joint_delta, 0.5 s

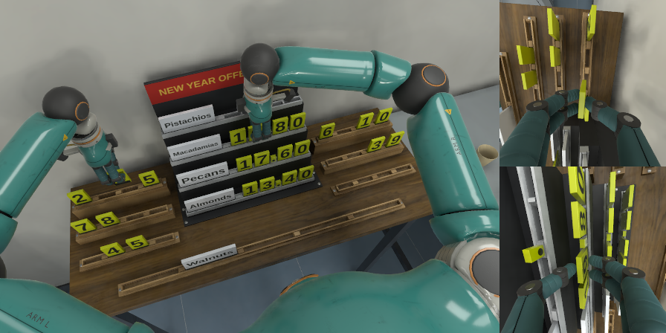R joints 125 44 -73 87 -87 94 72, 559 -29 188, 20 -1 -98, -98 2 -20, 17, tips 0 -18 145, 12 17 146, -12 17 146. L joints 117 81 -79 90 -78 92 34, 557 325 165, 5 0 -100, 100 -2 5, 3, tips 0 9 145, 12 -10 146, -12 -11 146. Torso joints 387. Base. Camera 56 124 803, 54 -14 -83, -31 -95 -4

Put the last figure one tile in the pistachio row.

R496599521521540536431506t500497500i500503500m500503500 L580445513580518518655498t500487493i500510496m500510496 T501 B500500500
